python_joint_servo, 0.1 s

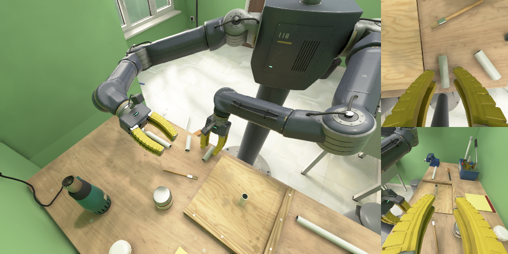R joints 49 68 -42 97 -66 73 -84, 581 -335 255, 24 89 -38, 97 -26 0, 43. L joints 84 -13 -107 102 -151 98 -105, 418 -232 34, 36 -11 -93, -30 -96 0, 40. Camera 839 -155 694, -60 -24 -77, -32 95 -4
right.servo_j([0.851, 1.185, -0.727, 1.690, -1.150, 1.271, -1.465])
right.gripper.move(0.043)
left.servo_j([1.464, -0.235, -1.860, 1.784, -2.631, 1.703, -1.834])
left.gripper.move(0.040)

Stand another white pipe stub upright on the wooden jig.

right.gripper.move(0.042)
left.servo_j([1.436, -0.238, -1.888, 1.766, -2.651, 1.679, -1.820])
left.gripper.move(0.038)
